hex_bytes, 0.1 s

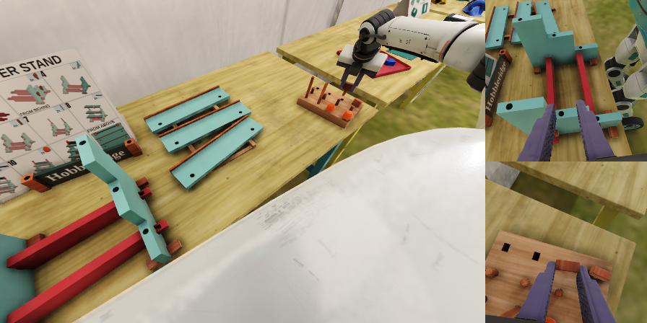R 426 406 658, 27 89 37, 81 0 -59, 31. L -543 225 -48, 54 73 42, 61 0 -79, 30. Base. Head -31 55. Camera 515, 0 82 57, 100 0 0

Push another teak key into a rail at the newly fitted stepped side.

7C17DD76A86E80A731FFF800800800800800800C33800800800800800
